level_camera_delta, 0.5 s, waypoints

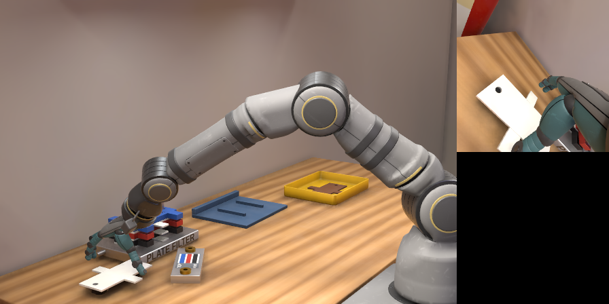R -213 502 1249, 1 100 5, -83 -2 55, 81, tips 13 -26 93, 18 105 94, 4 106 95. Base. Camera 1337, 0 22 98, 100 0 0

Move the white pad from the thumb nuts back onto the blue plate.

R500519500t499499501i500500500m500500499 B500500500
